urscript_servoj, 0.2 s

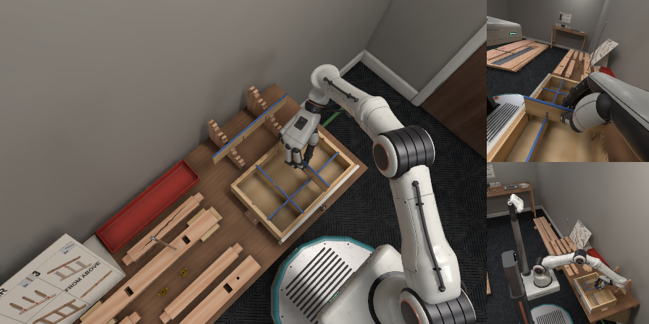R joints 30 63 68 -114 -112 98, 533 -159 130, -40 15 -90, 8 99 13, 0, tips 21 55 176, 34 76 177, 8 77 177, -14 61 79, -31 59 72. Torso joints 583. Base. Camera 403 268 1257, 23 -23 -94, -69 -73 1
servoj([0.5150, 1.1010, 1.1789, -1.9945, -1.9515, 1.7065])
rq_move(255)
set_thumb([0.021, 0.055, 0.176])
set_index([0.034, 0.076, 0.177])
set_middle([0.008, 0.077, 0.177])
set_ring([-0.014, 0.061, 0.079])
set_little([-0.031, 0.059, 0.072])
set_torso([0.583])
set_base([0.000, 0.000, 0.0000])

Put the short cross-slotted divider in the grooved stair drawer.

servoj([0.5157, 1.1004, 1.1796, -1.9955, -1.9502, 1.7046])
set_thumb([0.024, 0.084, 0.164])
set_index([0.031, 0.064, 0.173])
set_middle([0.008, 0.063, 0.171])
set_ring([-0.014, 0.062, 0.079])
